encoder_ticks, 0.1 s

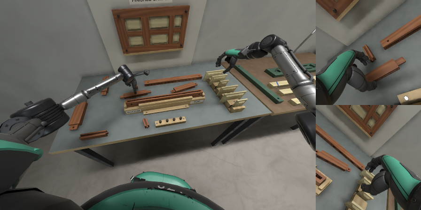R joints 71 29 -39 50 70 -59 -28, 724 -253 974, 15 10 -98, 85 49 18, 42, tips 15 18 124, 24 75 126, 6 75 125, -10 40 66, -21 39 60. L joints 56 41 -59 80 28 -68 63, 627 271 830, 1 -1 -100, -91 -41 -1, 60, tips 15 -9 124, 23 -84 125, 7 -84 125, -10 -40 66, -21 -39 60. Torso joints 271. Base. Head 10 46. Camera 121 14 1319, 62 12 -78, 17 -99 -2
2852,2383,1603,2613,2842,1382,1729,42,15,18,124,24,75,126,6,75,125,-10,40,66,-21,39,60,2686,2509,1381,2956,2372,1275,2769,60,15,-9,124,23,-84,125,7,-84,125,-10,-40,66,-21,-39,60,271,0,0,2048,2159,2567

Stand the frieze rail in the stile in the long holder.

2852,2383,1603,2613,2842,1382,1729,42,15,18,124,24,75,126,6,75,125,-10,40,66,-21,39,60,2684,2507,1380,2951,2369,1279,2769,60,15,-10,124,24,-84,125,7,-84,125,-10,-40,66,-21,-39,60,271,0,0,2048,2159,2567
